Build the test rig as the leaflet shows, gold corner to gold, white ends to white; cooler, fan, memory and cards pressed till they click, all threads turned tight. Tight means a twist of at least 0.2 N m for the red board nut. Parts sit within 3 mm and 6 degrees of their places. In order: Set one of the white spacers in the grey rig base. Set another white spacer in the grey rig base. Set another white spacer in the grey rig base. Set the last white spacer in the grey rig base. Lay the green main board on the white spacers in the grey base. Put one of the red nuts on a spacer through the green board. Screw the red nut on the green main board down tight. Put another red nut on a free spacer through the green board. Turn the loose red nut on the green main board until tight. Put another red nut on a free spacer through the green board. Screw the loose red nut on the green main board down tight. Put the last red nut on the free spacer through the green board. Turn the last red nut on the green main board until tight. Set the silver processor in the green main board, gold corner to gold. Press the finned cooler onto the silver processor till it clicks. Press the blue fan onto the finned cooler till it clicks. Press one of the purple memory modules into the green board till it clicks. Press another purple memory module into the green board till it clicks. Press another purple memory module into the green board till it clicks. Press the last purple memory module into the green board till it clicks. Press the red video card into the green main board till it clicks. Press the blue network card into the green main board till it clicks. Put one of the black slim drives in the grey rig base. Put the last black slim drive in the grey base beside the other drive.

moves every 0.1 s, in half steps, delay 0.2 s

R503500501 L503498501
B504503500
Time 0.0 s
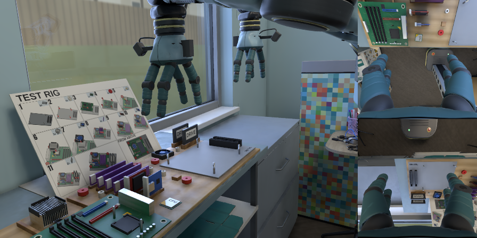C513 R555519478500600500445500417111t519434631i519566631m481566631r481434631e623442506 L498524395500600500555500583112t519566631i519434631m481434631r481566631e540483332

B514512500
R500500500 B526522499
B534530499
B537532499
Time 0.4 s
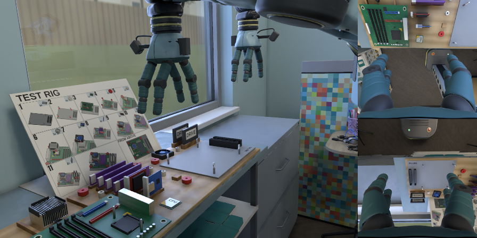C513 R549519477499600500445499417111t519434631i519566631m481566631r481434631e615443505 L492523394499600500555500583112t519566631i519434631m481434631r481566631e532483332

B533529499
L508496499 B524521499
B511510500
hold
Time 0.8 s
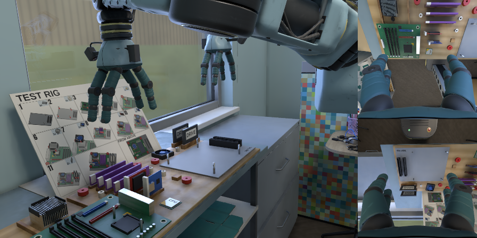C513 R527520474501600500445501417111t519434631i519566631m481566631r481434631e598442503 L469525392501600500555499583112t519566631i519434631m481434631r481566631e513483329

hold
hold
hold
hold
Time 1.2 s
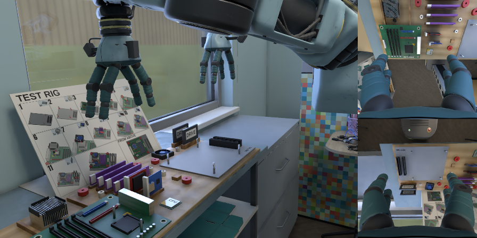C513 R530519475500600500445500417111t519434631i519566631m481566631r481434631e597442503 L473523392500600500555500583112t519566631i519434631m481434631r481566631e513483329

hold
hold
hold
hold
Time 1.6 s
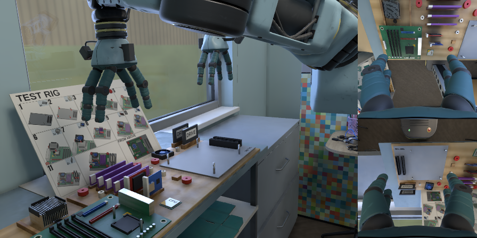C513 R528519474500600500445500417111t519434631i519566631m481566631r481434631e597442503 L471524392500600500555500583112t519566631i519434631m481434631r481566631e513483329

hold
hold
hold
R511498511500494500500 L505508513500494500500t500497500i500504500m500504500r500496500
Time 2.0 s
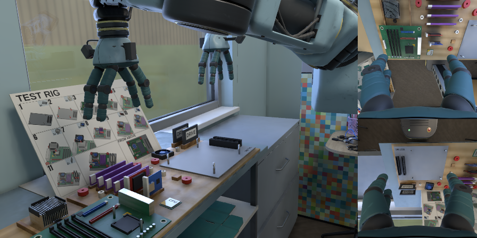C513 R528519474500600500445500417111t519434631i519566631m481566631r481434631e597442503 L471524392500600500555500583112t519566631i519434631m481434631r481566631e513483329

R521498524500486500500 L508520529499484498500t500488500i500512500m500512500r500488500
R535500548500472500500 L512542556498470496500t500488500i500512500m500512500r500488500
R547500571500460500500 L515560578498456494500t500489500i500511500m500511500r500489500
R558500588500450500500 L518572594498446494500t500489500i500511500m500511500r500489500
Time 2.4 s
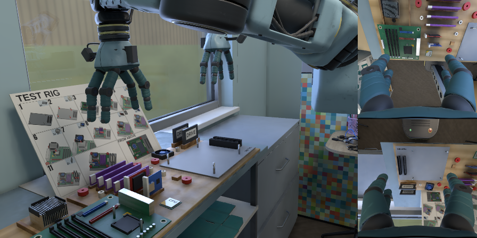C513 R532519479500600500453500412111t519434631i519566631m481566631r481434631e599443506 L472529397502600499546500589094t519555631i519444631m481444631r481556631e511482332

R565500594500444500500e571538583 L517580603498442494500t500489500i500511500m500511500r500489500
R567500593500444500500e575546581 L519582607500440494500t500489500i500511500m500511500r500489500
R564500591500448500500e571548572 L520584606500440494500t500489500i500511500m500511500r500489500
R552498574502458499500e558544556 L519584607500438496500t500489500i500511500m500511500r500489500
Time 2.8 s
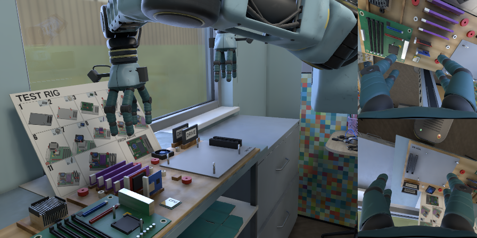C513 R541519492500600499478499402111t519434631i519566631m481566631r481434631e611448518 L474540412505600498519501598073t519544631i519455631m481455631r481545631e504479344

R537500552502470499500e539540542 L519586607502438495500t500489500i500511500m500511500r500489500
R522500528502482499500e517528525 L519586607502438495500t500488500i500511500m500511500r500489500
R510500513 L518586605504440494500t500488500i500512500m500512500r500488500
L517584603504440494500t500489500i500512500m500512500r500488500
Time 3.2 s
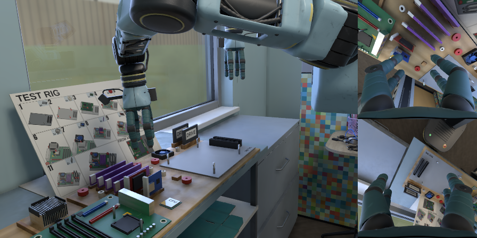C513 R547519502499600500498500400111t519434631i519566631m481566631r481434631e620454527 L477554429509600500484501599048t519531631i519467632m481467632r481533632e498480360

L517580599505442496500t500494500i500508500m500508500r500492500
L517564582505452496500t500496499i500506499m500506499r500494499e495526578
L512546560506466498500t500495498i500507498m500507498r500493498e499520555
L508524534504480500500t500486495i500519493m500519493r500481493
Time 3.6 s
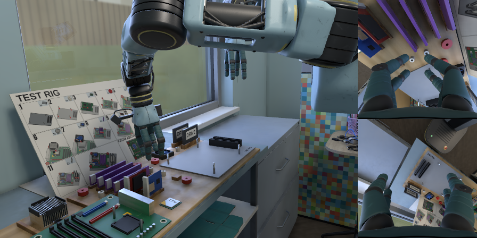C513 R548519503500600500500500400111t519434631i519566631m481566631r481434631e620455527 L480568447512599505452501588026t519520631i519478631m481478631r481522631e496485375

Lt500496499i500508498m500508498r500492498
L502502504t500490497i500517494m500517494r500483494
Lt500508503i500492503m500492503r500508503
L502500499500500500500
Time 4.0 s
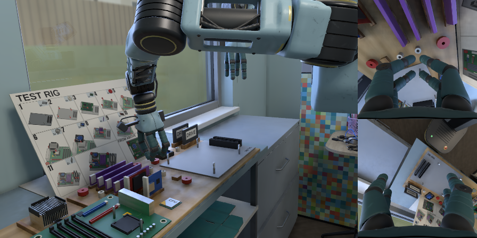C513 R548519503500600500500500400111t519434631i519566631m481566631r481434631e620455527 L480571450512599507446500584006t519512629i519490628m481490628r481510628e496486379

Lm500488504r500512504
hold
Li500497501
hold
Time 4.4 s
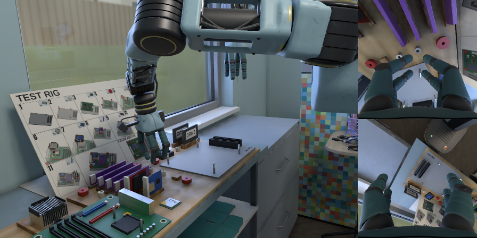C513 R548519503500600500500500400111t519434631i519566631m481566631r481434631e620455527 L480571450512599507446500584021t519519631i519482631m481481631r481519631e496486379

R503498497 L503498497
R506498498
hold
R504498498
L502498499
hold
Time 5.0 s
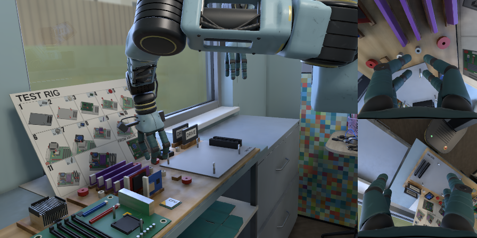C513 R548519503500600500500500400111t519434631i519566631m481566631r481434631e621455527 L480571450512599507446500584022t519519631i519481631m481481631r481519631e496486379

hold
L502506499
L500518500
L500530500
L500538500
L502536499
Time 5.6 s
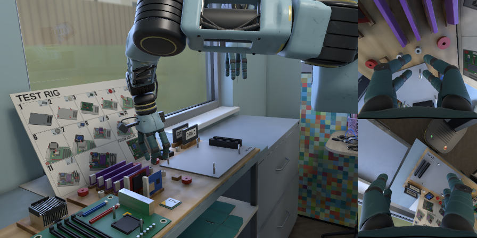C513 R548519503500600500500500400111t519434631i519566631m481566631r481434631e621455527 L480572450512599507446500584022t519519631i519481631m481481631r481519631e496487380

L502528499
L502516499
hold
L502502499
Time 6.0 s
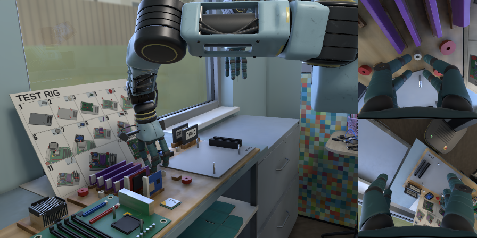C513 R548519503500600500500500400111t519434631i519566631m481566631r481434631e621455527 L480578450512599507446500584022t519519631i519481631m481481631r481519631e496490381

Lt500495500i500505500m500504500r500496500
hold
Lt500495500m500504500
Lt500497500i500504500m500504500r500496500
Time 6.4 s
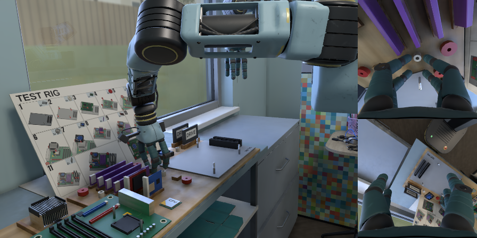C513 R548519503500600500500500400111t519434631i519566631m481566631r481434631e621455527 L480578450512599508446500584015t519515631i519484631m481484631r481518631e496490381

Lr500496500
Lt500497499i500505499m500504499r500496499
Lt500495498i500506497m500505498r500494498
Lt500494498i500507497m500505498r500494498
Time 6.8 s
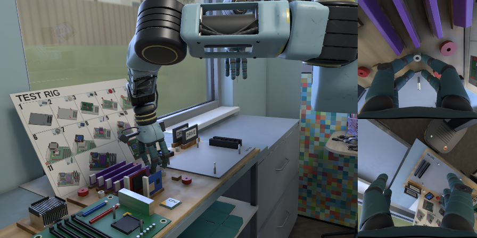C513 R548519503500600500500500400111t519434631i519566631m481566631r481434631e620455527 L480578450512599508446500584012t519514631i519486631m481487631r481516631e496490381

hold
hold
L503484497t500496499r500498500
L504462498
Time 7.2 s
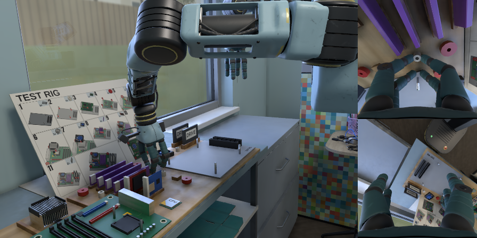C513 R548519503500600500500500400111t519434631i519566631m481566631r481434631e621455527 L480578450512599507446500584010t519513631i519487631m481491629r481512629e496490381

L506426504r500499500
L516404513
L544416532
L567446552
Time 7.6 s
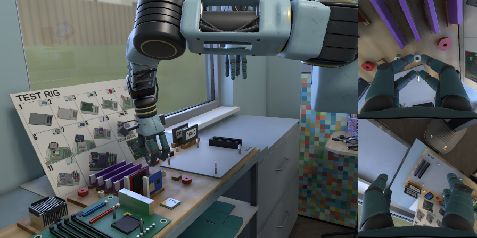C513 R548519503500600500500500400111t519434631i519566631m481566631r481434631e621455527 L481569451511599507446500584010t519513631i519487631m481491629r481511629e496486379

L570482553
L555502544
L534508525
hold
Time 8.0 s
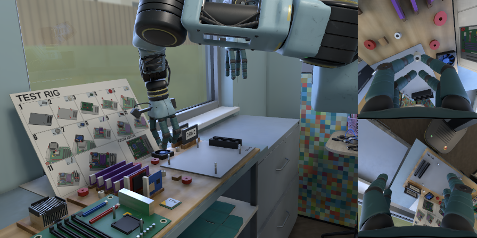C513 R548519503500600500500500400111t519434631i519566631m481566631r481434631e620455527 L491563459511599507446500584010t519513631i519487631m481491629r481510629e497482384

L507502501502498499500
hold
hold
hold
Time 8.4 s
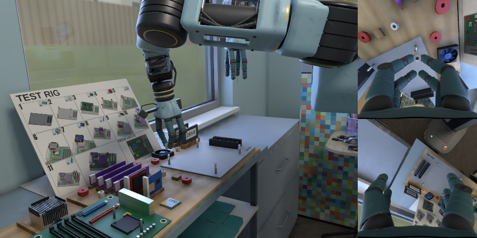C513 R548519503500600500500500400111t519434631i519566631m481566631r481434631e621455527 L493564460512599507446500584010t519513631i519487631m481491629r481510629e497483385

L501500497
L503504497
L504506494
L504510494500502500500e500502506
L504510494e500502506
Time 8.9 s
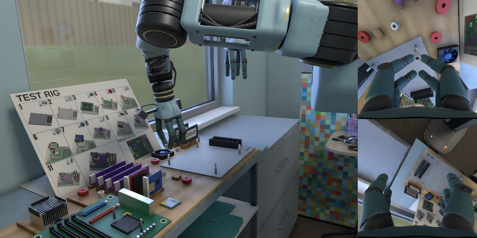C513 R548519503500600500500500400111t519434631i519566631m481566631r481434631e621455527 L493565460512599508446500584010t519513631i519487631m481491629r481510629e497483385

L505512496e500502506
L505512496
L505512496
L503512497
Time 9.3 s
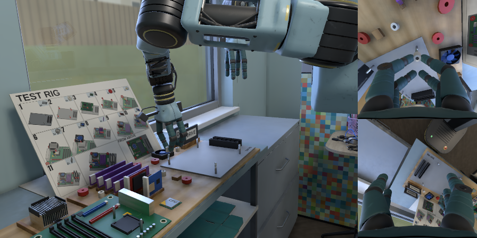C513 R548519503500600500500500400111t519434631i519566631m481566631r481434631e621455527 L493567460512599507446500584010t519513631i519487631m481491629r481510629e497483385

L501512497
L501514497
L501514497
L502514499
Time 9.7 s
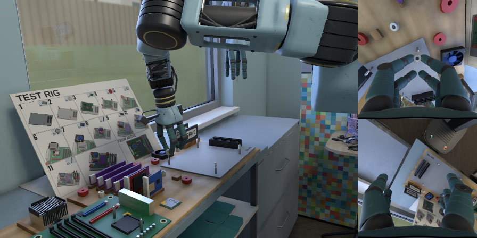C513 R548519503500600500500500400111t519434631i519566631m481566631r481434631e621455527 L493569459512599508446500584010t519513631i519487631m481491629r481510629e497484386

L502512499
L502512499
L501512497
L501512497
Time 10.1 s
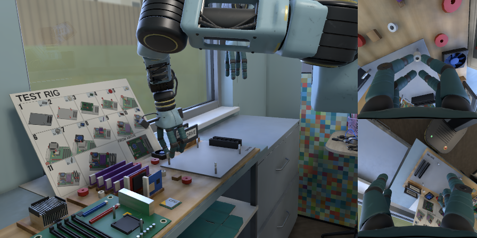C513 R548519503500600500500500400111t519434631i519566631m481566631r481434631e621455527 L493571459512599507446500584010t519513631i519487631m481491629r481510629e497485386

L501512497
L502514499
L502514499
L502514499
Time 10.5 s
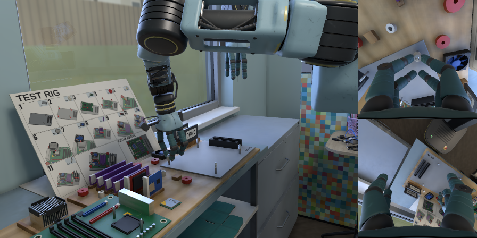C513 R548519503500600500500500400111t519434631i519566631m481566631r481434631e621455527 L493574459512599508446500584010t519513631i519487631m481491629r481510629e497486387

L502512499
L501512497
L501510497
L501508497
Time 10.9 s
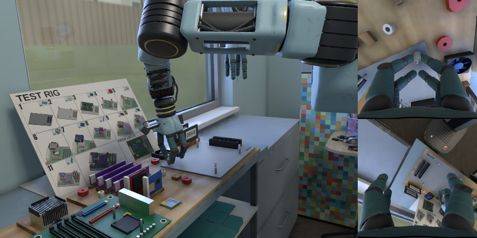C513 R548519503500600500500500400111t519434631i519566631m481566631r481434631e621455527 L493576459512599507446500584010t519513631i519487631m481491629r481510629e497487387

L502504499
hold
L502500499
hold
hold
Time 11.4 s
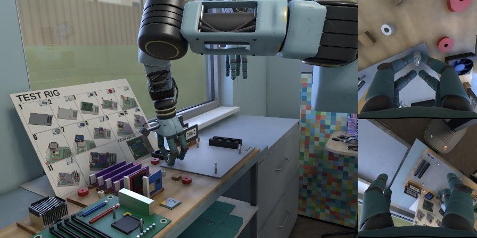C513 R548519503500600500500500400111t519434631i519566631m481566631r481434631e620455527 L493577459512599507446500584010t519512631i519487631m481491629r481510629e497488388

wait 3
Li500506498
Lt500498499i500503499
Lt500501500i500499500
Lt500503500i500498500m500497500r500503500
Lt500505500i500496500m500495500r500505500
Lt500506500i500494500m500493501r500506501
Lt500506500i500494500m500493501r500506501
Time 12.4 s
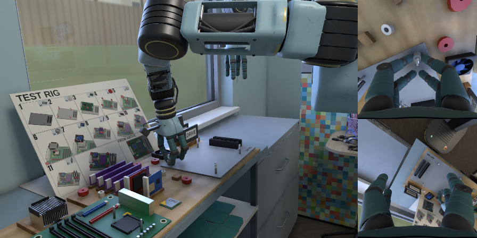C513 R548519503500600500500500400111t519434631i519566631m481566631r481434631e620455527 L493577459512599507446500584014t519515631i519485631m481489629r481512629e497488388

Lt500505500i500494500m500494501r500505501
Lt500504500i500495500m500495501
hold
Li500499500
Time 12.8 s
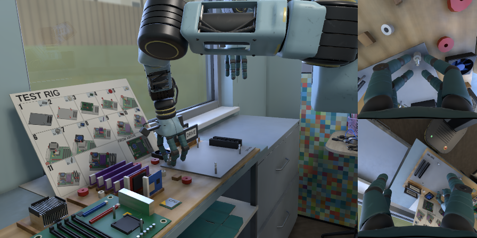C513 R548519503500600500500500400111t519434631i519566631m481566631r481434631e620455527 L493577459512599507446500584026t519521631i519479631m481483630r481518630e497488388

Lt500496499i500507499m500505499r500495499
Lt500492498i500513497m500511497r500489497
Lt500493498i500511497m500509497r500491497
Lt500494498i500509497m500508497r500492497
R504498500 L501494497t500504502i500494502m500492502r500508502
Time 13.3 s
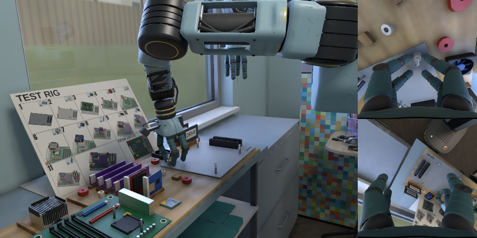C513 R548519503500600500500500400111t519434631i519566631m481566631r481434631e620455527 L493577459512599507446500584016t519517629i519485629m481487629r481513629e497488388

R510498509 L501484497i500492503m500490503r500510503
R519500525 L501468497t500506502i500491503
R534500546 L502440495t500502501i500496502m500495502
R548500569e557546533 L500422485i500499500
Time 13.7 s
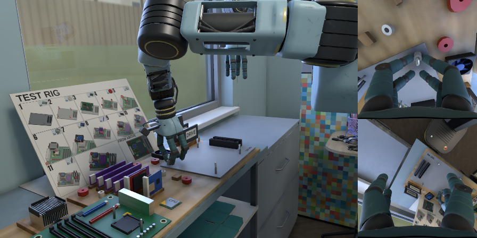C513 R549519504500600500500500400111t519434631i519566631m481566631r481434631e622455528 L493576459512599508446500584020t519518631i519482630m481483630r481516630e497487387

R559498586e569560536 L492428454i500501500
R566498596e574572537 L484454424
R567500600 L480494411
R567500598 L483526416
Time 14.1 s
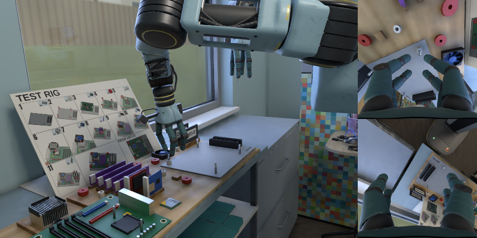C513 R556519516499600499500499400111t519434631i519566631m481566631r481434631e633464533 L492565455511599508446499584024t519520631i519480631m481480631r481519631e497481379

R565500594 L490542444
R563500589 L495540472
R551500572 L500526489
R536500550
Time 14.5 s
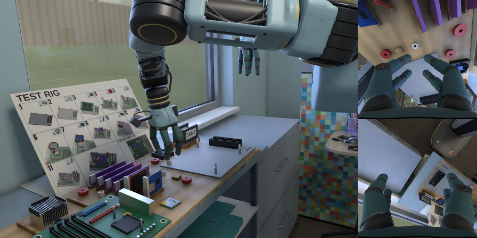C513 R567519531499600499500499400111t519434631i519566631m481566631r481434631e645474536 L490568443512599508446500584023t519520631i519480631m481480631r481519631e496483370

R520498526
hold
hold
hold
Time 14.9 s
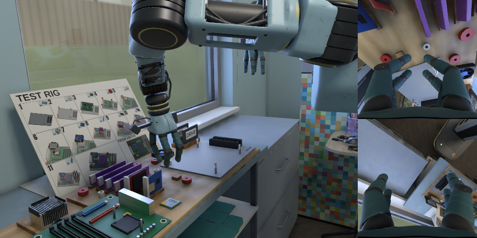C513 R573519540499600500500500400111t519434631i519566631m481566631r481434631e648477536 L490570443512599507446500584023t519520631i519480631m481480631r481519631e496484370

hold
L488500507500486500500
L472500516500470500500
L447500533500444500500
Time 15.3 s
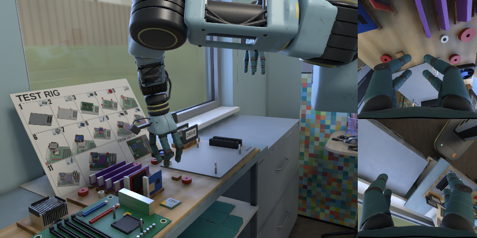C513 R573519540500600500500500400111t519434631i519566631m481566631r481434631e648477536 L489571443512599508445500584023t519520631i519480631m481480631r481519631e496484371

R502500499 L428500545500426500500
L430500544500428500500
L444500536501442502500
L468498522501464502500
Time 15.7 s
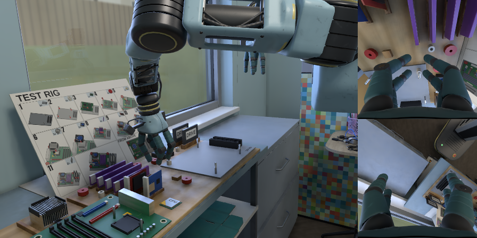C513 R573519540500600500500500400111t519434631i519566631m481566631r481434631e648477536 L479571450509599511420501560023t519520631i519480631m481480631r481519631e496485377

L485498511
hold
hold
hold
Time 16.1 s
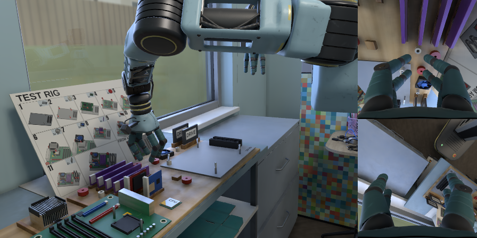C513 R573519540500600500500500400111t519434631i519566631m481566631r481434631e649477536 L475571453507599512411500546023t519520631i519480631m481480631r481519631e496486380

L501508497
L501518497
L498530496
L498536496
L499534498
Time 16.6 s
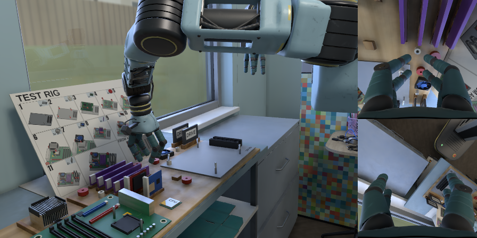C513 R573519540500600500500500400111t519434631i519566631m481566631r481434631e648477536 L475573453507599512411500546023t519520631i519480631m481480631r481519631e496487380

L501528497
L501516497
L501508497501498502500
hold
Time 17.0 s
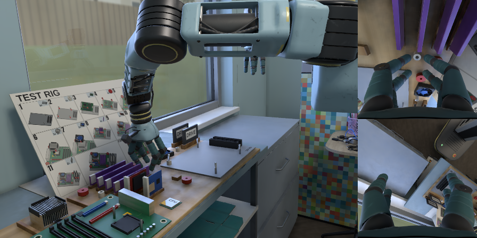C513 R573519540500600500500500400111t519434631i519566631m481566631r481434631e648477536 L474578453507599512411500546023t519520631i519480631m481480631r481519631e496490382

Lt500495500i500506500m500505500r500496500
hold
Lt500494500m500505500
Lt500496500i500506500m500504500r500496501
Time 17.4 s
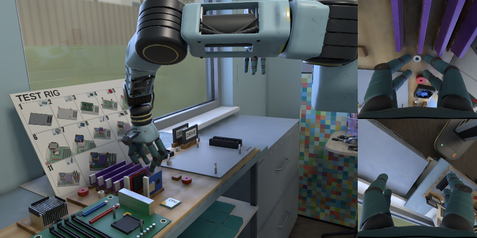C513 R573519540500600500500500400111t519434631i519566631m481566631r481434631e648477536 L474578453506599512411500546021t519518631i519481631m481482631r481518631e496490382

Lt500497499i500507498m500505499r500496499
Lt500495498i500510497m500507498r500493498
Lt500499500i500505499m500501500r500499500
Lt500501501
